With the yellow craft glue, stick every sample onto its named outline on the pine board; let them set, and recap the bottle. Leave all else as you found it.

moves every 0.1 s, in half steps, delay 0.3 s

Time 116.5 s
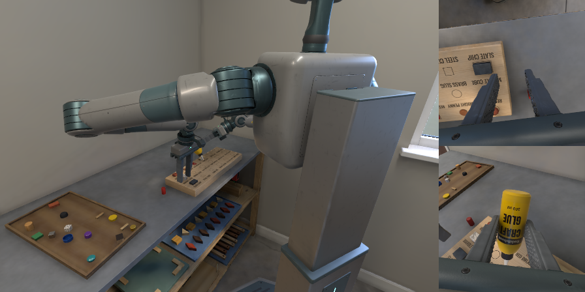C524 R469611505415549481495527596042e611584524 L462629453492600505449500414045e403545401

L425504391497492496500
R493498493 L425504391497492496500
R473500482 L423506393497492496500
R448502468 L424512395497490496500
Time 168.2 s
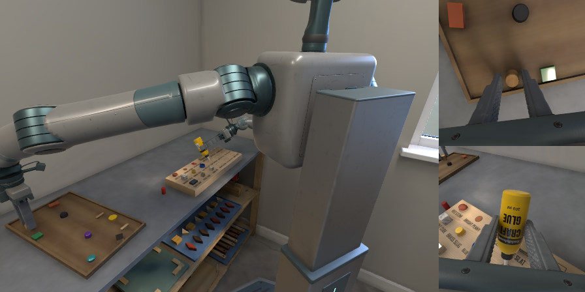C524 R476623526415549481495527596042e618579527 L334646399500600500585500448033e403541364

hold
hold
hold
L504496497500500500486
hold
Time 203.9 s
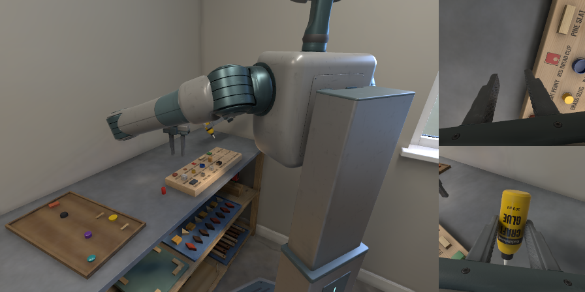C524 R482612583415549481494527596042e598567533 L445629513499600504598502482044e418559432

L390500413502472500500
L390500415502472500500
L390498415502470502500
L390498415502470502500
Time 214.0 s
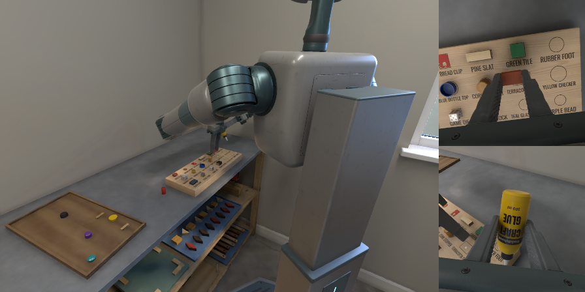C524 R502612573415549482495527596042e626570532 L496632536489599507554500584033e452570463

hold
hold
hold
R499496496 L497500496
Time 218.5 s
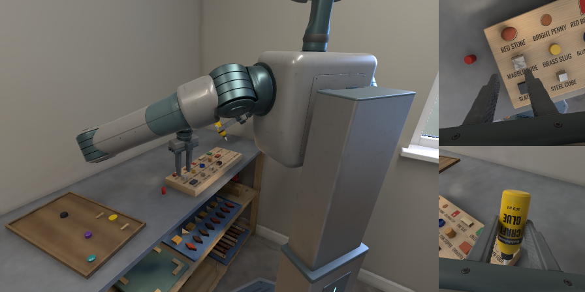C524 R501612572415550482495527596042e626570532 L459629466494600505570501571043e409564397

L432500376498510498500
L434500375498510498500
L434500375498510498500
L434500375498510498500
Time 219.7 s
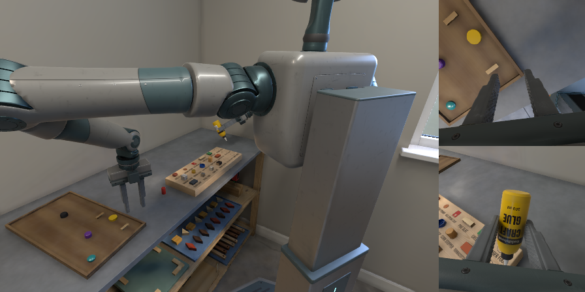C524 R500612570415550482495527596042e627571531 L425631405498600502582500558043e411515335

R482512369 L438528387498510498500
R491530386 L444538398498510498500
R503544420 L456540418498508500500
R510546452 L470534440498506500500
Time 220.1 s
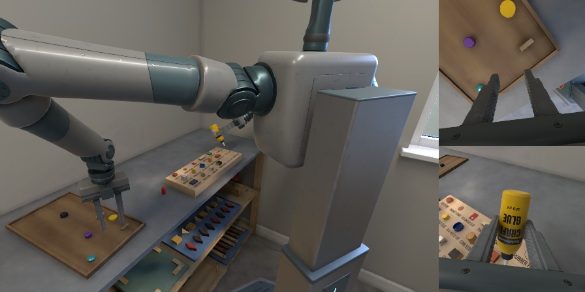C524 R497612550415550483496526596042e633572529 L413632385499600502585500553043e418501328

R512534478 L482522463
R511520492 L493512481
hold
L502500498
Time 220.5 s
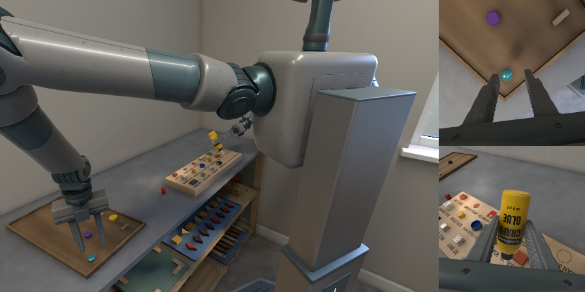C524 R495618535415549482495527596042e635575527 L405639371500600501587499549043e418499327

hold
hold
hold
hold
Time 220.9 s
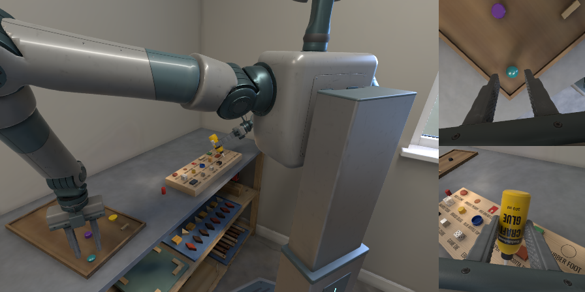C524 R496621534415549482495527596042e636577526 L403640368500600500588500548043e418499328

L504496501
R504498499 L507496503
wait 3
R504496499
hold
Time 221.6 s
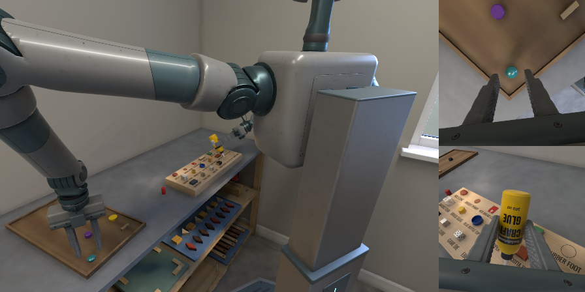C524 R496621534415549482495527596042e636577526 L404640369500600500588500548043e418499328

R504498499 L502500498500500500491
R506500497e500498502 L502512498500502500500
R510504496e502498502 L500524498
R511508496 L500530498
R511508496498500500500 L500530498
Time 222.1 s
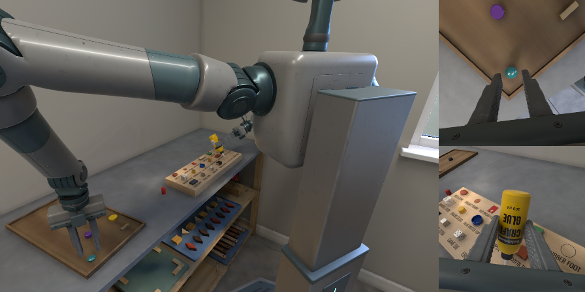C524 R497621534415549482495527596042e636577526 L404640369500600500588500548034e418499328

R511508496 L502528500
R511508496 L502526500
hold
L502508500
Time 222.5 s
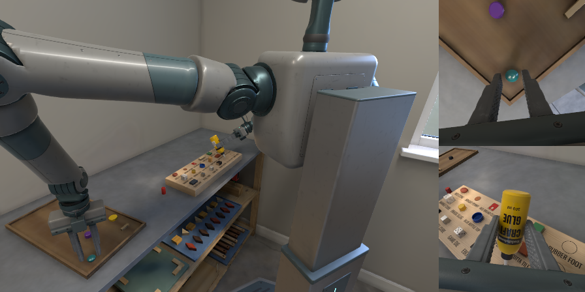C524 R498623534415549482495527596042e637577526 L404645369500600500588500548034e416503329

hold
hold
hold
L504498499498500500485
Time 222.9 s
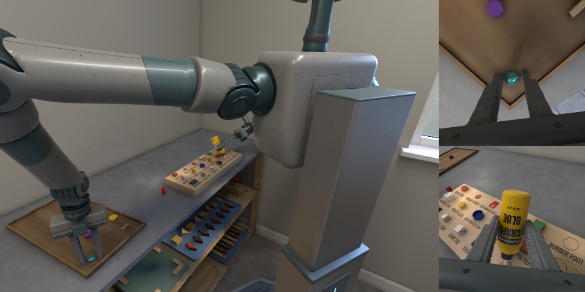C524 R499624533415549481495527596042e638577525 L403648369500600500588500547034e415506330

hold
hold
hold
R502494500
R498474500 L502498498500500502495
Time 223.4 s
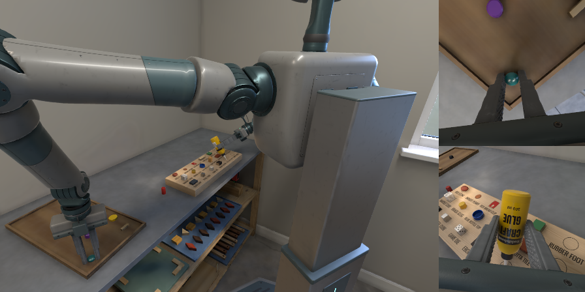C524 R499624533415549481495527596042e638577525 L404649369500600500588500548023e415506330

R493452505 L502492498
R496432523 L502468498
R507426541 L504438501
R527442566 L513410516e530442473
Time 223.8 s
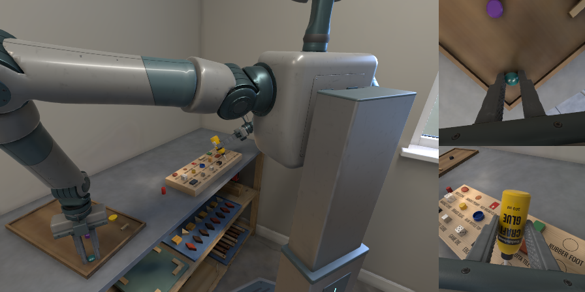C524 R498622533415549481495527596042e638577525 L404649369500600499588501547023e415506330

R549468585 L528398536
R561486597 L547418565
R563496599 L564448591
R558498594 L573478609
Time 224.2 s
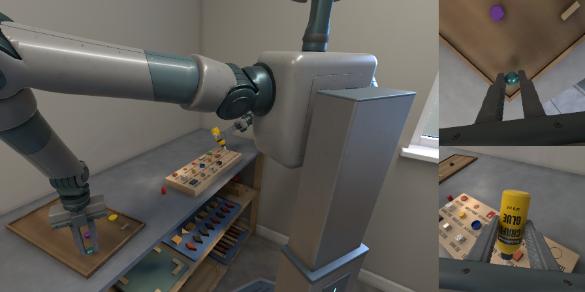C524 R500612541415550481495527596042e638572529 L404639370499600499588501548023e418500328

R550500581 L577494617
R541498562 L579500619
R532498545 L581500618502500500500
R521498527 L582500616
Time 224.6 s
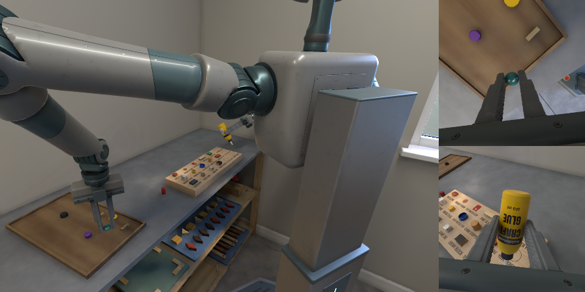C524 R510611557415549481495528596042e641571528 L414630385499600499588501547023e418499327

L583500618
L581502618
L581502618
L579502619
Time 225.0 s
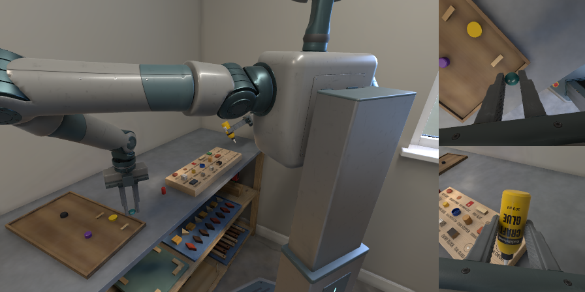C524 R514612564415549481495528596042e642570528 L427631404499600499588501547023e412513335

L581500618
R504496497 L581500618e486620634
L581500618e496612645
L581500618e505602651
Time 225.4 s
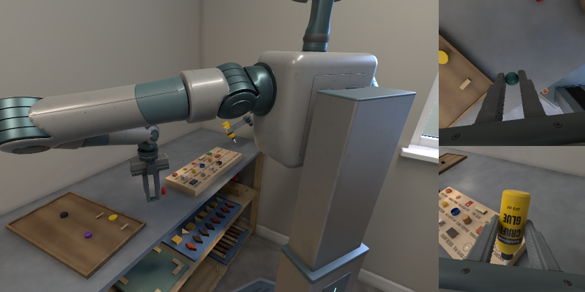C524 R514612565415549482495527596042e642570528 L440631424499600499588501547023e406533349

L581500618e516594654
L581500618
L581502618
L581502618
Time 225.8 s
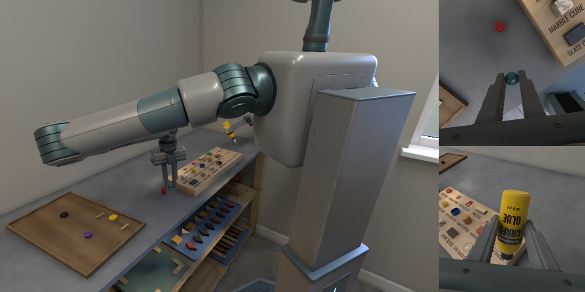C524 R515612565415549482495527596042e642570528 L453632443499600499588501547023e405553372

L581500618502500500500
L581500618
L581500618
L580502616
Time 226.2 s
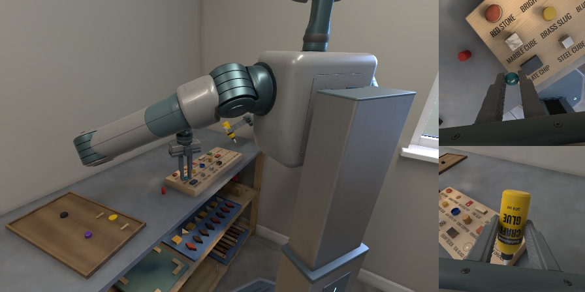C524 R515612565415549481495527596042e642570528 L466632463499600499588501547023e410566397

L580500616e569520632
L580500616
L579500619
L578502617
